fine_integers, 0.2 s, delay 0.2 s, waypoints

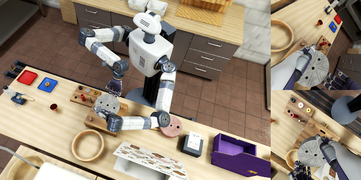R 501 104 1146, 84 30 -45, -37 -28 -89, 30, tips 56 103 75, 27 142 98, 5 155 100, -18 145 97, -40 123 85. L 526 141 1138, -73 -60 -33, -62 39 67, 29, tips 56 -104 74, 26 -143 97, 4 -153 102, -18 -147 95, -40 -123 85. Base. Camera 774 604 2134, -38 -36 -85, -74 67 4
50065,10441,114613,-18310,11138,-8407,2998,5561,10349,7474,2656,14237,9776,475,15457,10033,-1845,14490,9718,-3988,12278,8514,52555,14068,113758,12847,-14066,-745,2900,5565,-10407,7396,2648,-14329,9679,421,-15285,10176,-1790,-14714,9465,-3993,-12340,8456,0,0,0

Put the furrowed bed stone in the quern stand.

51748,9563,114216,-17518,11197,-8948,1474,5563,10352,7465,2656,14036,10077,745,12550,12337,-1713,13599,10539,-4010,12356,8453,51901,12463,113160,12011,-14048,-1283,1483,5612,-10336,7471,2668,-14380,9655,439,-14433,11056,-1181,-11739,11854,-4034,-12260,8514,8,-22,-1
